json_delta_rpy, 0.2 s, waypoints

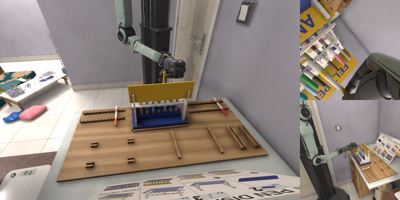R 139 499 215, 88 41 26, -44 89 8, 0, tips 19 44 149, 22 68 151, 8 54 78, -14 51 69. Base. Camera 453 913 489, -39 -68 -62, -86 51 -1

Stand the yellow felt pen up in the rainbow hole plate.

{"arm": {"position": {"x": 1.2, "y": -1.6, "z": -7.5}, "rotation": {"roll": 0.4, "pitch": -0.8, "yaw": -0.2}, "thumb": {"thumb_x": 1.6, "thumb_y": 9.2, "thumb_z": -2.4}, "index": {"index_x": 1.5, "index_y": -8.9, "index_z": -3.0}, "middle": {"middle_x": 0.0, "middle_y": -0.2, "middle_z": 0.2}, "ring": {"ring_x": 0.5, "ring_y": -0.4, "ring_z": 0.2}}, "base": {"forward": 0.0, "left": -0.1, "turn_left": 0.0}}
